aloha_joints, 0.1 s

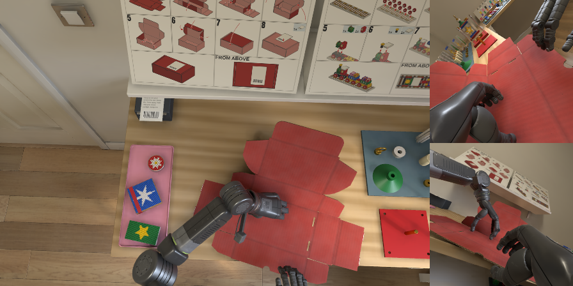R joints 36 24 -90 123 -51 -73 92, 372 70 26, 62 41 -67, 70 11 71, 32, tips 15 23 124, 21 70 126, 4 71 125, -13 71 122, -27 73 109. L joints 48 36 -33 92 73 -80 -41, 528 179 21, 4 1 -100, -33 94 0, 69, tips 15 -5 124, 21 -89 125, 4 -89 125, -12 -90 122, -27 -89 109. Torso joints 208. Base. Camera 317 255 1163, 30 14 -94, 41 -91 -1
[0.842, 0.625, -0.569, 1.605, 1.267, -1.390, -0.714, 0.72, 0.015, -0.005, 0.124, 0.021, -0.089, 0.125, 0.004, -0.089, 0.125, -0.012, -0.090, 0.122, -0.027, -0.089, 0.109, 0.636, 0.412, -1.564, 2.150, -0.887, -1.268, 1.602, 0.33, 0.015, 0.023, 0.124, 0.021, 0.070, 0.126, 0.004, 0.071, 0.125, -0.013, 0.071, 0.122, -0.027, 0.073, 0.109, 0.208, 0.000, 0.000, 0.000]

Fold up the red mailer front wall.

[0.822, 0.617, -0.575, 1.584, 1.258, -1.363, -0.744, 0.73, 0.015, -0.004, 0.124, 0.021, -0.089, 0.125, 0.004, -0.089, 0.125, -0.012, -0.090, 0.122, -0.028, -0.092, 0.108, 0.616, 0.382, -1.550, 2.062, -0.915, -1.255, 1.645, 0.34, 0.015, 0.023, 0.125, 0.021, 0.070, 0.126, 0.004, 0.071, 0.125, -0.013, 0.071, 0.121, -0.027, 0.073, 0.109, 0.208, 0.000, 0.000, 0.000]
